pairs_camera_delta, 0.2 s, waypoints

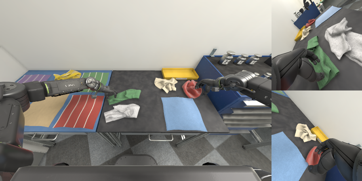R 408 2 575, 0 64 77, -18 -76 63, 44, tips 13 11 104, 18 67 105, 3 68 105, -11 68 102, -23 70 92. L -181 50 686, 1 64 77, -94 27 -21, 32, tips 13 -17 104, 20 -61 105, 5 -62 105, -8 -34 55, -18 -32 50. Base. Head 0 50. Camera 1396, 0 -64 -77

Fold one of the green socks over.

R: position x=+0 y=+0 z=+0 rotation rx=-0.1 ry=+0.0 rz=+0.0 grip=+1 thumb thumb_x=+0 thumb_y=+0 thumb_z=+0 index index_x=+0 index_y=+0 index_z=+0 middle middle_x=+0 middle_y=+0 middle_z=+0 ring ring_x=+0 ring_y=+1 ring_z=+0 little little_x=+0 little_y=+0 little_z=+0 | L: position x=+1 y=+7 z=+8 grip=+1 thumb thumb_x=+0 thumb_y=+0 thumb_z=+0 index index_x=+0 index_y=+0 index_z=+0 middle middle_x=+0 middle_y=-1 middle_z=+0 ring ring_x=+0 ring_y=+0 ring_z=+0 little little_x=+1 little_y=+0 little_z=+0 | base forward=+0 left=+0 turn_left=+0.0 | head pan=+0.1 tilt=+0.0
